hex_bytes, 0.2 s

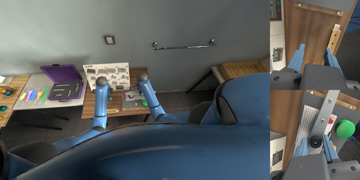R 52 757 380, 1 100 0, 55 0 -84, 37. L -218 734 327, 0 100 0, 8 0 -100, 49. Base. Camera 905, 0 89 47, 100 0 0

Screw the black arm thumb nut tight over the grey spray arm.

8037FD7F97EF7F12BF9A98008008008008008007B1800800800
